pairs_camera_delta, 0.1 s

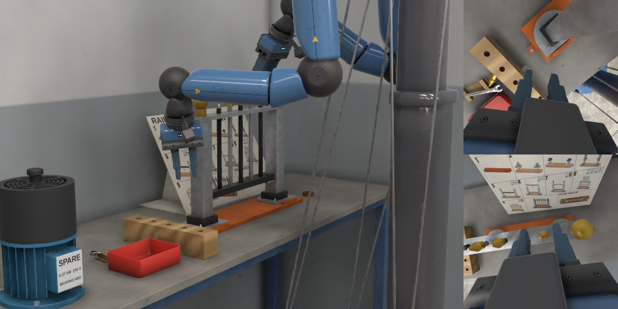R 78 -213 1905, -39 81 44, 59 -14 79, 38. L -108 41 1627, 8 89 44, 99 -11 5, 28. Base. Camera 483, -1 -99 -17

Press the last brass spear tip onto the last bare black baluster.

R: position x=+0 y=+0 z=+0 | L: position x=-39 y=+35 z=-17 rotation rx=-1.5 ry=+5.1 rz=-0.2 | base forward=+0 left=+0 turn_left=+0.0
